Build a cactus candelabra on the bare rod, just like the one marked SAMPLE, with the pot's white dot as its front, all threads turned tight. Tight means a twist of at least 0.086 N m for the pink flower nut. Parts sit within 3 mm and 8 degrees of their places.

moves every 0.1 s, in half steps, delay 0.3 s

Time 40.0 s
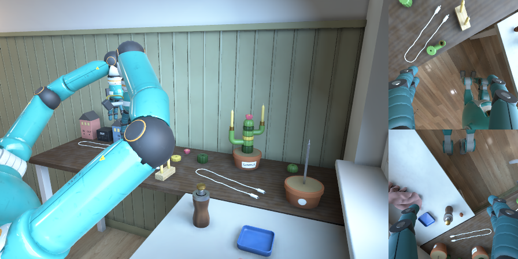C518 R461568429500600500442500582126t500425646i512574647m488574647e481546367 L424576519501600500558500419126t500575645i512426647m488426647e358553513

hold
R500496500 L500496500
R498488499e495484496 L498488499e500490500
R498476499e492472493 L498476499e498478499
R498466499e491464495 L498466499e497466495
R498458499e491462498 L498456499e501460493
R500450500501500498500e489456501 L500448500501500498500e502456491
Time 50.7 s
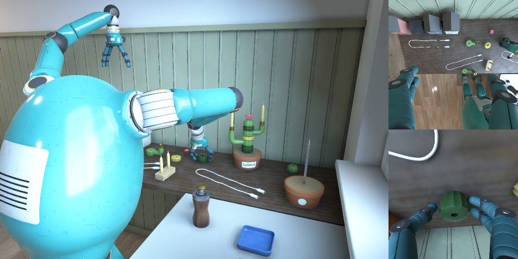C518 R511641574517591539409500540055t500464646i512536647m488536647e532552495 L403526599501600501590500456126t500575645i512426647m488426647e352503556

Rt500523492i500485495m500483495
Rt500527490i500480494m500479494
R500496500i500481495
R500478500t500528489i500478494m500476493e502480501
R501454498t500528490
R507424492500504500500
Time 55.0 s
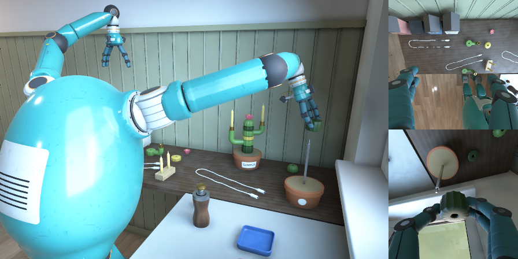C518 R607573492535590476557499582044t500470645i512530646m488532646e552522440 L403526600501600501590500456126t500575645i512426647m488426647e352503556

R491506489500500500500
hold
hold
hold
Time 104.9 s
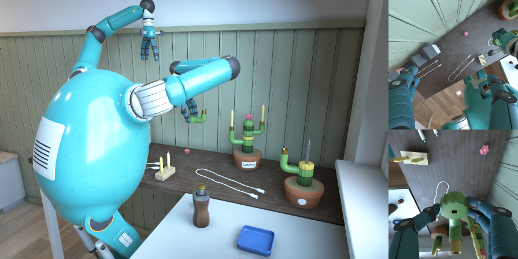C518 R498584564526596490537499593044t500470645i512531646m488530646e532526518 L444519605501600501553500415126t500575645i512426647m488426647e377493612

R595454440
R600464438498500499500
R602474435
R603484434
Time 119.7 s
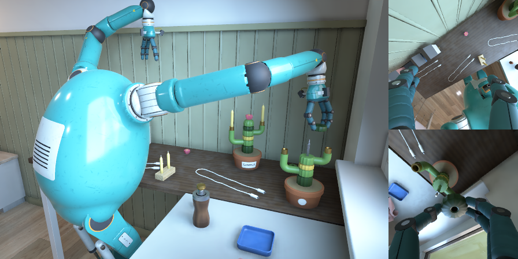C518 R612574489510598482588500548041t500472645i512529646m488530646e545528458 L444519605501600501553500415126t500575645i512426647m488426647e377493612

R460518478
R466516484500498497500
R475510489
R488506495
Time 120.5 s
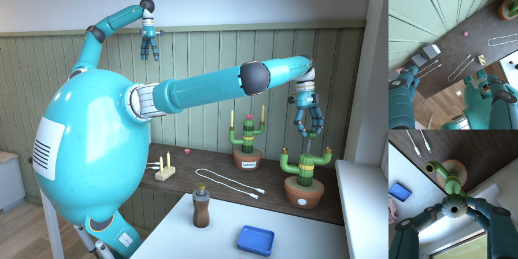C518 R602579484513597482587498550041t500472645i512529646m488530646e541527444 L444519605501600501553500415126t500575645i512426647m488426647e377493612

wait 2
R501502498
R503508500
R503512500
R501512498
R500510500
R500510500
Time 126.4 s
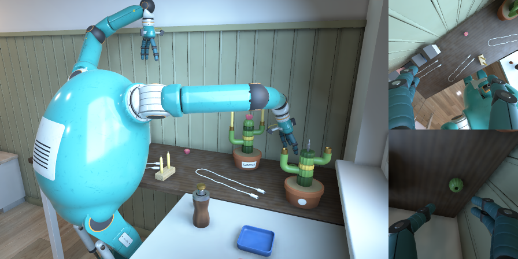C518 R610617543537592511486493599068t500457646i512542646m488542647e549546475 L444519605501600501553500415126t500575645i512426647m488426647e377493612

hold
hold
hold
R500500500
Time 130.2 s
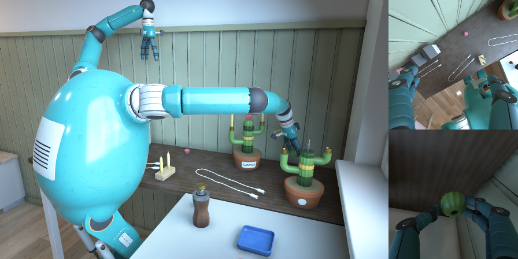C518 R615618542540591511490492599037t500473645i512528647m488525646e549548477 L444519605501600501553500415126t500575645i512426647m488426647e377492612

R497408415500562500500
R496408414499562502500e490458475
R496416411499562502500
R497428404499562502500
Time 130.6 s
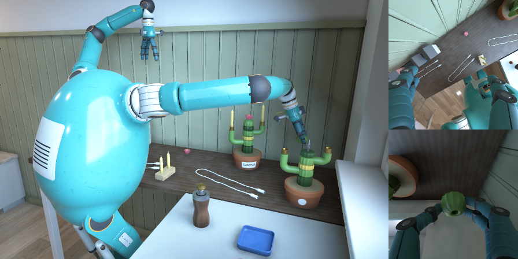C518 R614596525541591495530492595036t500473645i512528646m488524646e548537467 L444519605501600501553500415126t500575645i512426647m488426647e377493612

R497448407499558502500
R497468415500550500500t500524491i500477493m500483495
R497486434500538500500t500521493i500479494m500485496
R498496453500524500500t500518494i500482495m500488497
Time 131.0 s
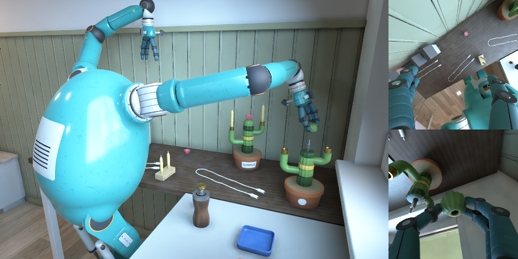C518 R613579505534591477569492572036t500473645i512528646m488524646e546530461 L444519605501600501553500415126t500575645i512426647m488426647e377492612

R500498473499514502500
R499500489
hold
hold
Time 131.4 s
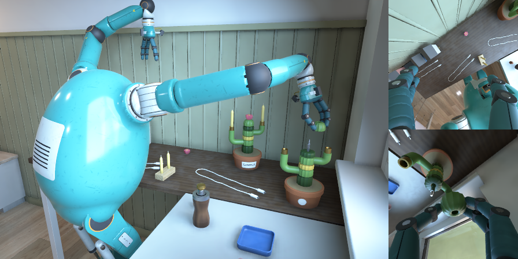C518 R612574490526591469587492549037t500473645i512528646m488524646e545528456 L444519605501600501553500415126t500575645i512426647m488426647e377492612

hold
hold
R488504495500500497500
R474510488
R465514480500500497500
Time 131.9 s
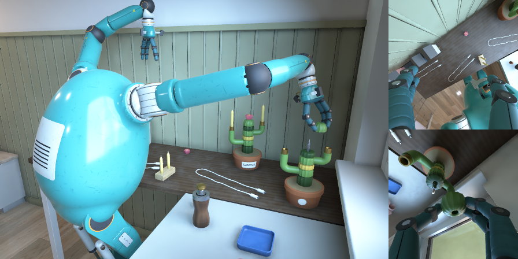C518 R612574488524591468588493546037t500473645i512528646m488525646e545528456 L444519605501600501553500415126t500575645i512426647m488426647e377492612

R460518478498500496500
R468514482
R478510489
R488506495
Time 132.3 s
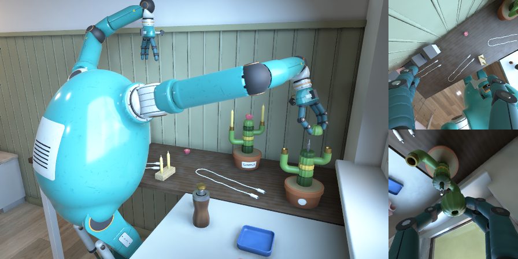C518 R607577485527591467588491546037t500473645i512528646m488525646e543528449 L444519605501600501553500415126t500575645i512426647m488426647e377492612

R496502499
hold
hold
hold
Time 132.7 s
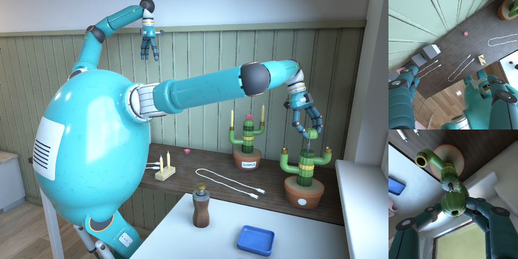C518 R602579483528590467588490547037t500473645i512528646m488525646e541528444 L444519605501600501553500415126t500575645i512426647m488426647e377492612

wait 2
R500502500t500519494i500483496m500487496
R501506498
R501510498
R500512500
R500512500
R500512500
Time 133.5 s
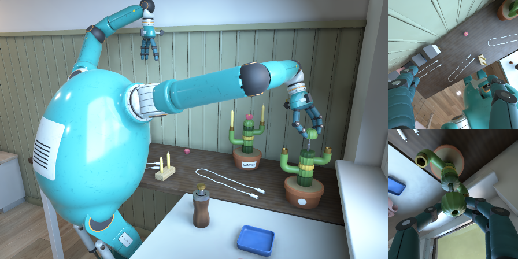C518 R603579483527590467588490547037t500473645i512529647m488525646e541528444 L444519605501600501553500415126t500575645i512426647m488426647e377492612

R500512500
R500510500
R500510500
R500512500
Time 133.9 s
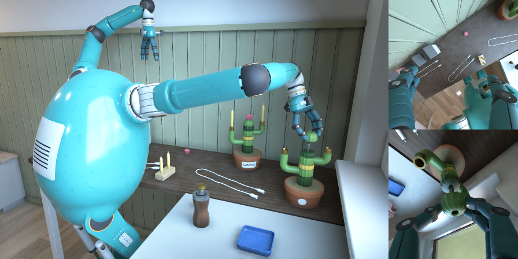C518 R603582483527590467588490546037t500473645i512529647m488525646e541528444 L444519605501600501553500415126t500575645i512426647m488426647e377492612

R500512500499500502500
R500510500
R500510500
R500512500
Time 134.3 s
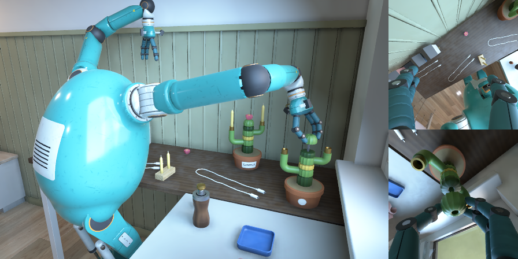C518 R603584483527590467588490546037t500473645i512529647m488525646e541529444 L444519605501600501553500415126t500575645i512426647m488426647e377492612

R498510499
R500506497t500522492i500481494m500484495
Rt500519494i500483495m500487496
Rt500520493i500482495m500486496
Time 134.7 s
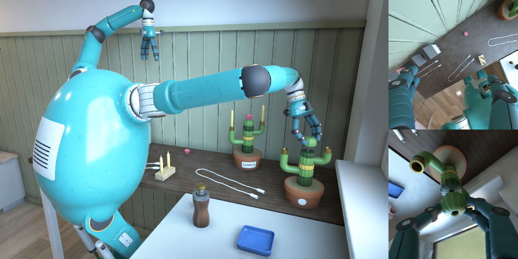C518 R603586483527590466588491547037t500473645i512529647m488525646e542529444 L444519605501600501553500415126t500575645i512426647m488426647e377492612

Rt500523492i500480494m500483495
R501506498t500527489i500476492m500480493
R501516498
R500524497i500477493
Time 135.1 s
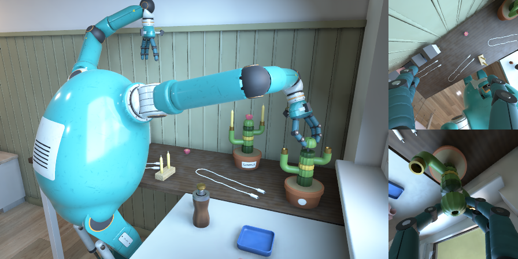C518 R603587483527590466588491547037t500473645i512529647m488525646e542529444 L444519605501600501553500415126t500575645i512426647m488426647e377492612

R500524497
R501518498
hold
hold
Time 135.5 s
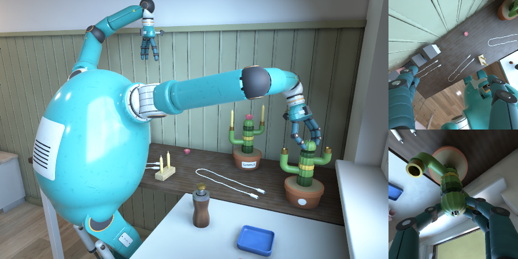C518 R603590483527590466588491546036t500473645i512529646m488524646e542530444 L444519605501600501553500415126t500575645i512426647m488426647e377492612

Rt500520493i500482495m500485495
R500500497t500507498i500494499m500495499
Rt500499500i500501500m500501500
R501500498t500498500i500502500m500502500
Rt500497500i500503500m500503500
R500500500t500496500i500503500m500504500
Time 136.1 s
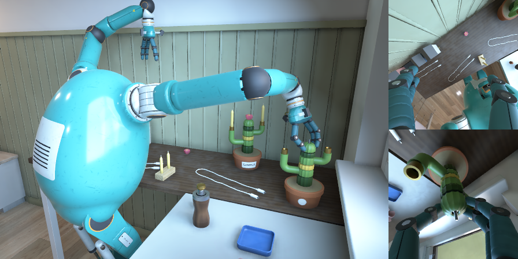C518 R603592483527590466588491547038t500473645i512530647m488525646e542530444 L444519605501600501553500415126t500575645i512426647m488426647e377492612

Rt500490500i500508500m500510500
Rt500492501i500505500
Rm500507500
R500496500
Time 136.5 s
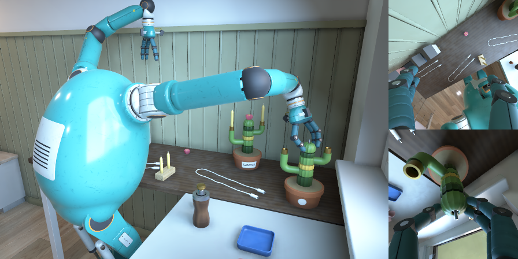C518 R603592483527590466588491546045t500469645i512533647m488529646e542530444 L444519605501600501553500415126t500575645i512426647m488426647e377492612

R499480504
R494464513
R482460532
R471464551500498500500
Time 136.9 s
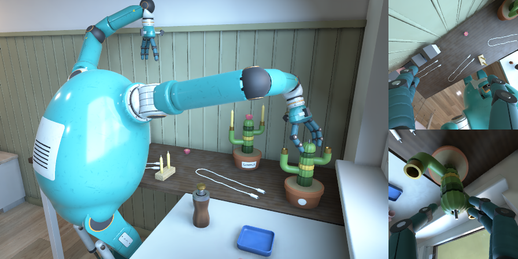C518 R603591483527590466588491546058t500462646i512537647m488536646e542530444 L444519605501600501553500415126t500575645i512426647m488426647e377492612

R454474561500492500500
R439488563502486501500
R424506559505476504500
R413522554508468507500
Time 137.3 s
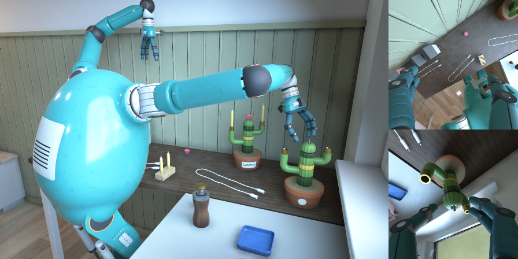C518 R598583491528590467587491548058t500462646i512537647m488537646e542529447 L444519605501600501553500415126t500575645i512426647m488426647e377492612

R403530550506462508500
R397532553505460510500
R394534556505458510500e502498510
R396534558505458510500e505498518
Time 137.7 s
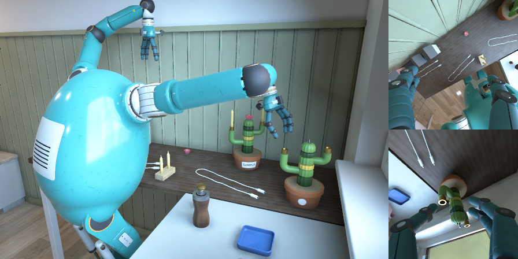C518 R581585503531592475577491564058t500462646i512537647m488537646e542529447 L444519605501600501553500415126t500575645i512426647m488426647e377492612

R396532558504458511500
R396532558504458511500
R399532560504458511500
R401534564502458513500t500501500i500499500m500499500
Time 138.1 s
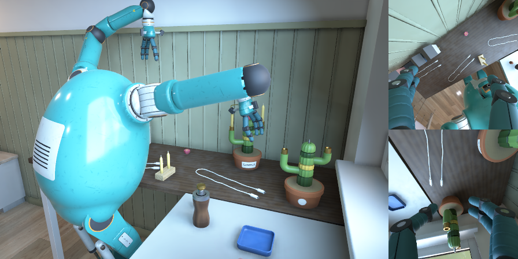C518 R558592516531594488553493584058t500462646i512537647m488537646e543529448 L444519605501600501553500415126t500575645i512426647m488426647e377493612

R405534571499458513500m500500501
R411534577501458511500e514524590
R416534583501458511500e509522596
R422532589499458510500m500499500
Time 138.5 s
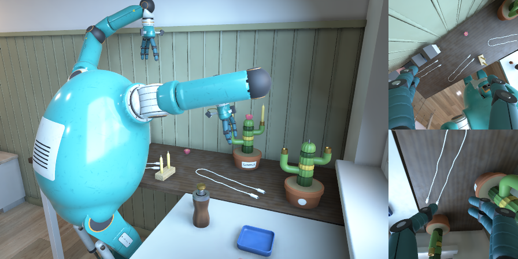C518 R536599529526597498525495597058t500462646i512537647m488536646e547532459 L444519605501600501553500415126t500575645i512426647m488426647e377493612

R429534592498458511500
R435532598498458511500
R437532599498458509500
R437532602498458509500t500501500
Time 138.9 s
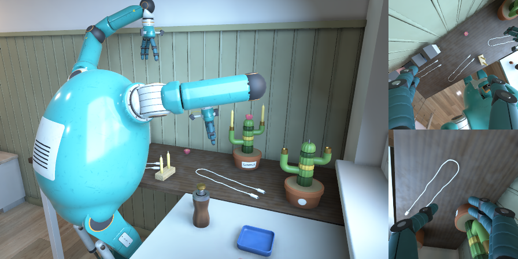C518 R518607548518598504494497600057t500462646i512536647m488536647e548538481 L444519605501600501553500415126t500575645i512426647m488426647e377492612

R437532602498458509500e458528602
R438532600496460507500e451524598
R443530599495460506500e444526594
R444530594495462506500e437528586
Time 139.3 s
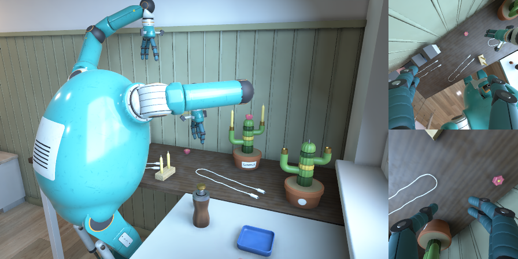C518 R504614570509599505463498593057t500463646i512536647m488536647e543546504 L444519605501600501553500415126t500575645i512426647m488426647e377492612

R450526581495468506500e439522572
R462520565496474505500
R473516546499482502500
R484510531502488501500
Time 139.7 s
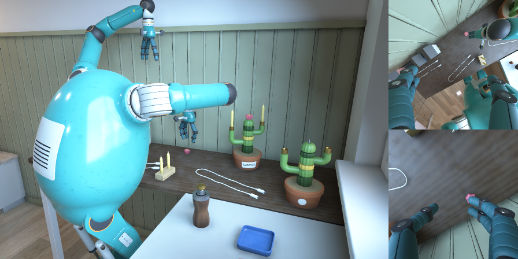C518 R492620590503600502438500578056t500463646i512536647m488536647e531552525 L444519605501600501553500415126t500575645i512426647m488426647e377492612

R492506515502494501500
hold
hold
R500500500500500500500
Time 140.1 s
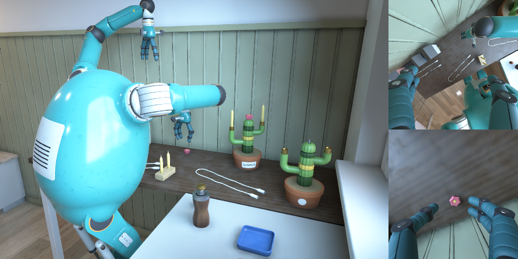C518 R486623600501600500429500570056t500463646i512536647m488536647e521555534 L444519605501600501553500415126t500575645i512426647m488426647e377492612

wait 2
R506512505t500502500i500498500m500498500
R511528512t500507499i500495499m500494499
R514546515t500503500i500498500m500498500
R515556516t500510498i500493499m500492499
R514560512t500499500i500499500m500499500
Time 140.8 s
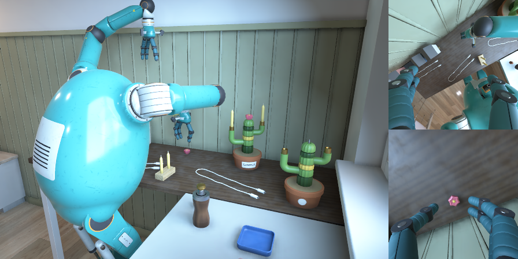C518 R487624600500600500428500570056t500463646i512536647m488536647e520556535 L444519605501600501553500415126t500575645i512426647m488426647e377492612

R506552508t500499500
R503540503t500496501m500502500
R500528500
R500516500
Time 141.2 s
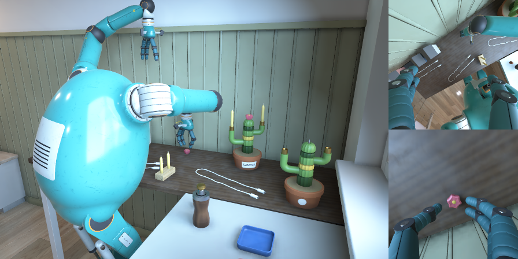C518 R489635603500600500428500570042t500471645i512531646m488530646e517562536 L444519605501600501553500415126t500575645i512426647m488426647e377493612

hold
hold
hold
hold
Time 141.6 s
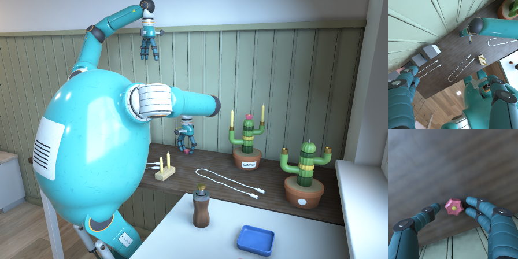C518 R490642603500600500428500570048t500467645i512532646m488532646e516566536 L444519605501600501553500415126t500575645i512426647m488426647e377492612

Rt500508500i500492500m500492500
Rt500512500i500489500m500488500
Rt500512500i500489500m500488500
Rt500503499i500498500m500498500
Rt500512496i500491498m500492498
Rt500519492i500486495m500486495
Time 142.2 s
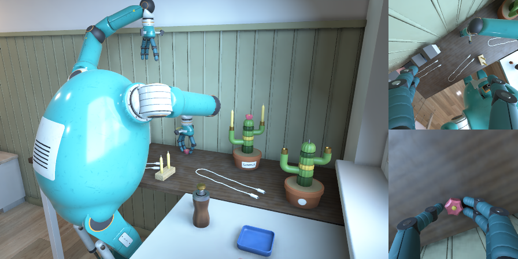C518 R490642604500600500428500570032t500475646i512525646m488524646e516566536 L444519605501600501553500415126t500575645i512426647m488426647e377492612

Rt500523491i500482494m500482494
Ri500482494m500482493
R501488498t500518493i500484495m500484495
R501468496t500515494i500487496m500486495e513476498
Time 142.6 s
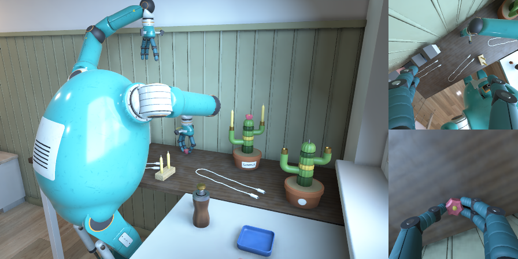C518 R490642604500600500428500570023t500481644i512521646m488521646e516566536 L444519605501600501553500415126t500575645i512426647m488426647e377492612

R509450481500496500500m500487496e528464487
R521440458500492500500t500514495i500488496e549460466
R534438434500490500500e566460443
R544450411499486502500t500515494e575464424
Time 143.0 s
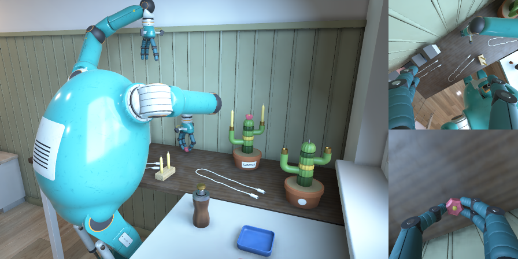C518 R490638603500600500428500570023t500481644i512521646m488521646e517564536 L444519605501600501553500415126t500575645i512426647m488426647e377493612

R552456399499482502500t500517493i500486495m500485495
R554458393499480502500t500519492i500485495m500484495
R554458390499482502500t500520492i500484495
R555458389498482499500t500519492
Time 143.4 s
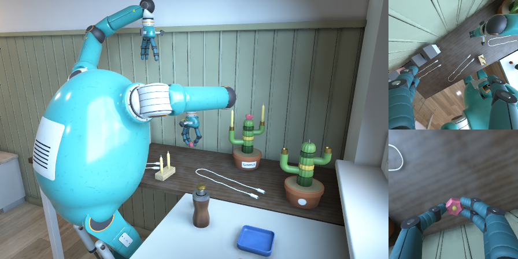C518 R498625587500600501422500563023t500480645i512521646m488520646e530556524 L444519605501600501553500415126t500575645i512426647m488426647e377492612

R557458390498480499500i500485495e541458387
R555458392497480500500e529456385
R557458393499482502500t500518493i500486495m500485495e519458375
R563456395499482502500t500517493
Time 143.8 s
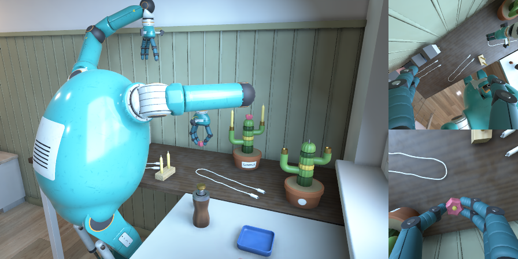C518 R510616563501600501414500551023t500480645i512520646m488520646e544549502 L444519605501600501553500415126t500575645i512426647m488426647e377492612

R567458399497482500500m500486495
R575458403498480499500
R581456408498480499500
R584456414498482499500t500514495i500489496m500488496
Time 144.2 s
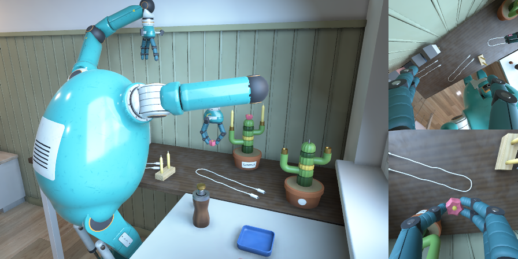C518 R523607540500600501408500539023t500480645i512520646m488520646e549539475 L444519605501600501553500415126t500575645i512426647m488426647e377492612

R591456420500482500500t500511496i500491497m500490497
R596458424500480500500
R597458429498480499500t500513495i500489497m500489496
R600458428498482499500t500515494i500488496m500487496
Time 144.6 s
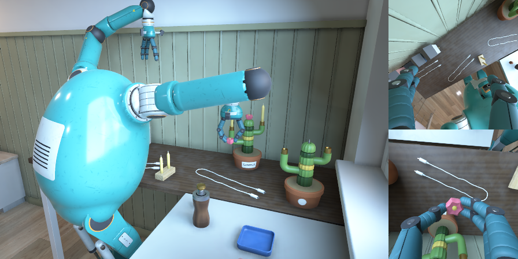C518 R540597521500600501403500525023t500480645i512520646m488520646e544531449 L444519605501600501553500415126t500575645i512426647m488426647e377492612

R599458430498482499500t500518493i500486495m500486495
R599458430498480499500
R599460430498480499500t500517493
R598460431498482499500
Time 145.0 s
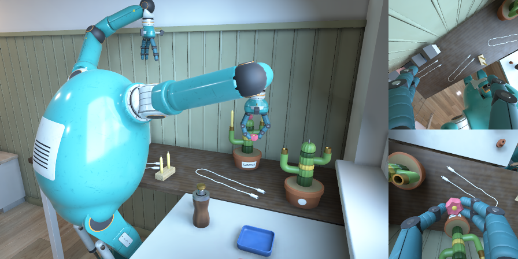C518 R561588505500600501401500512023t500480645i512520646m488520646e537527436 L444519605501600501553500415126t500575645i512426647m488426647e377493612

R587462438498484499500
R575468448498486499500
R556478461500488497500
R538484475500492497500
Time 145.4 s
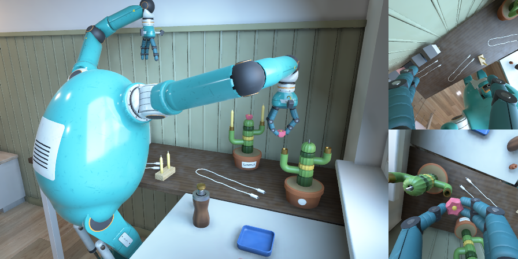C518 R582579490499600501400499498023t500480645i512520646m488520646e535526433 L444519605501600501553500415126t500575645i512426647m488426647e377492612

R522490484498496499500t500514494i500489496m500488496
R510496495498498499500t500511496i500491497m500491497
hold
Rt500512496m500490497
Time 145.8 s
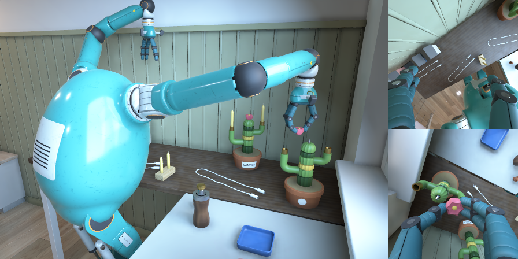C518 R593574483499600501400500491023t500480645i512520646m488520646e536526435 L444519605501600501553500415126t500575645i512426647m488426647e377492612

Ri500490497
hold
hold
R511504502500488500500
R523510504500476500500
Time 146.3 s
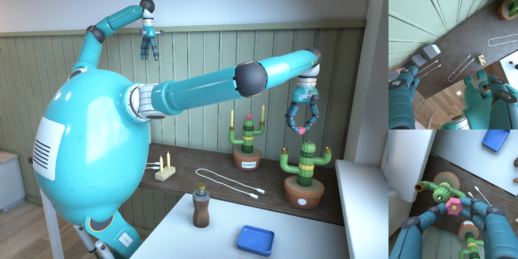C518 R594574482500600500400500490023t500480645i512520646m488520646e537527436 L444519605501600501553500415126t500575645i512426647m488426647e377492612

R533514505500466500500
R537516506498460499500
R532514506498466499500
R520508504500478500500
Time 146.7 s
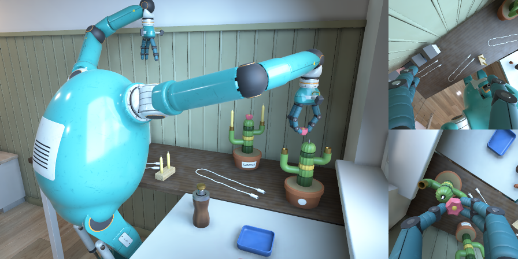C518 R597576483500600500402500479023t500480645i512520646m488520646e538528438 L444519605501600501553500415126t500575645i512426647m488426647e377492612

R510504501501488498500
hold
R501500498498500499500
hold
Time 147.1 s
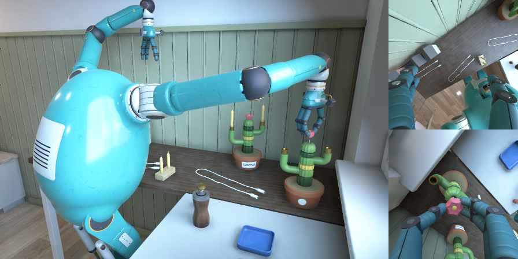C518 R603578484500600500409500458023t500480645i512520646m488520646e541530443 L444519605501600501553500415126t500575645i512426647m488426647e377492612

hold
hold
hold
R498502499
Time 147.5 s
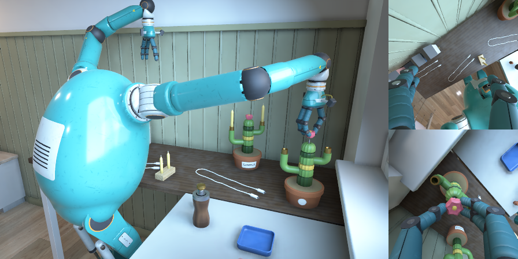C518 R603578484501600500410500457023t500480645i512520646m488520646e542530443 L444519605501600501553500415126t500575645i512426647m488426647e377492612

R499508502
R500510500502500501500
R500510500
R500508500
R500508500
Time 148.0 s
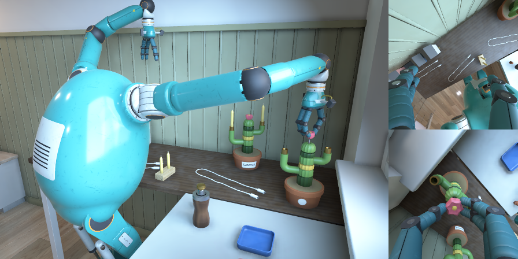C518 R603579484501600500410500457023t500480645i512520646m488520646e541531443 L444519605501600501553500415126t500575645i512426647m488426647e377492612

R500508500
R500508500
R500508500
R500508500
